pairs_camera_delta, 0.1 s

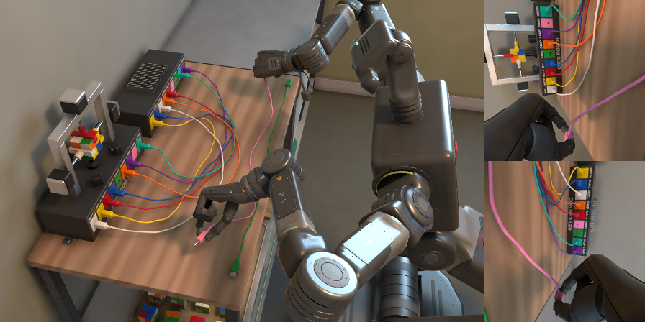R 67 -268 1493, -11 -7 99, -99 10 -10, 1, tips 15 34 124, 16 58 125, 7 44 69, -9 40 61, -21 40 55. L -81 156 1064, -44 90 0, 82 40 -41, 1, tips 15 -36 124, 16 -59 125, 6 -44 70, -10 -40 61, -21 -39 55. Base. Camera 930, 0 -71 -70

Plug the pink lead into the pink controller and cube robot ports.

R: position x=-49 y=-1 z=-14 rotation rx=+0.0 ry=-8.3 rz=-7.8 grip=-1 thumb thumb_x=+1 thumb_y=+11 thumb_z=-3 index index_x=+2 index_y=-10 index_z=-3 middle middle_x=+0 middle_y=+0 middle_z=-2 ring ring_x=+0 ring_y=+0 ring_z=-2 little little_x=+0 little_y=+0 little_z=-1 | L: position x=-28 y=-53 z=+39 rotation rx=+0.5 ry=+8.1 rz=+8.1 grip=-1 thumb thumb_x=+1 thumb_y=-11 thumb_z=-4 index index_x=+2 index_y=+11 index_z=-4 middle middle_x=+0 middle_y=+0 middle_z=-2 ring ring_x=+0 ring_y=+0 ring_z=-2 little little_x=+0 little_y=+0 little_z=-1
